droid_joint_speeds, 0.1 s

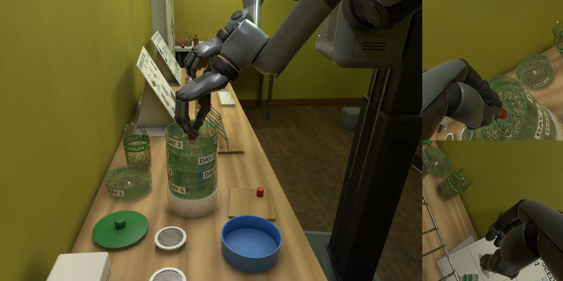R joints 87 63 -106 132 16 -58 78, 518 -43 1027, 34 -17 -92, 78 60 18, 23, tips 17 27 124, 25 66 125, 6 67 125, -14 67 121. L joints -37 130 3 133 29 -43 117, 482 352 1002, 5 8 -100, -92 -38 -7, 0, tips 16 -41 123, 24 -51 125, 6 -49 122, -13 -48 121. Torso joints 723. Base. Camera 385 983 1273, 8 -90 -43, -100 -9 1

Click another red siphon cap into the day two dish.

[-0.01, 0.05, -0.01, 0.05, -0.04, -0.01, 0.01, 0.76, 0.000, 0.000, 0.000, 0.000, 0.000, 0.000, 0.000, 0.000, 0.000, 0.000, 0.000, 0.000, 0.41, -0.12, -0.22, 0.16, 0.18, -0.11, -0.23, 0.96, -0.004, 0.065, 0.013, 0.005, -0.050, 0.001, 0.000, -0.047, 0.005, -0.001, -0.030, -0.001, 0.002, 0.000, 0.000, 0.00]
